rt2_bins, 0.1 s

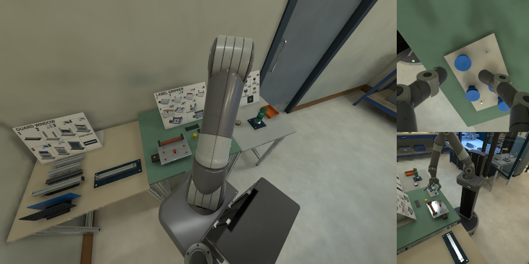R 275 -319 85, 0 0 -100, 60 -80 0, 46, tips 0 -35 176, 30 125 157, 0 34 178, -30 115 165. Base. Head -45 53. Camera -8 104 884, 42 -43 -80, -71 -70 0

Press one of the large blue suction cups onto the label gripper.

0 128 128 120 128 128 128 178 128 128 128 128 128 128 128 128 128 128 128 128 128 128 128 128 128
